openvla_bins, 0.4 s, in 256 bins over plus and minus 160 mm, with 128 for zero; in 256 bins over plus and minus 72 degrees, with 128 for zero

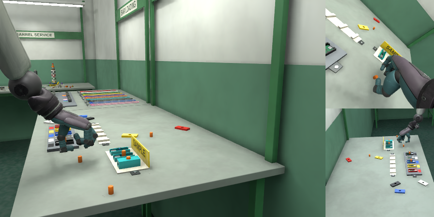R -244 125 786, 4 98 21, 89 -13 43, 15, tips 17 26 106, 17 68 107, 6 44 74, -10 40 66, -21 39 59. Base. Camera 302, -1 -98 -19

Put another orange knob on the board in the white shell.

129 132 128 128 128 128 40 128 128 128 128 128 128 128 128 128 128 128 128 128 128 128 128 128 128
